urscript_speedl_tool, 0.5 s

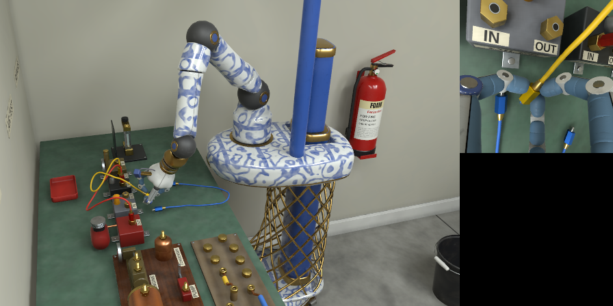R -249 887 1310, -51 84 19, 5 -19 98, 12, tips 0 -17 132, 10 7 131, -10 7 131. Base. Camera 1750, 1 48 88, 100 -2 0

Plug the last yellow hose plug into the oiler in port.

speedl(in_tool([0.067, -0.032, -0.043, -0.03, 0.56, -0.01]), a=5)
rq_move(255)
set_thumb([0.000, 0.000, 0.000])
set_index([0.000, 0.000, 0.000])
set_middle([-0.003, -0.002, 0.001])
set_base([0.000, 0.000, 0.000])
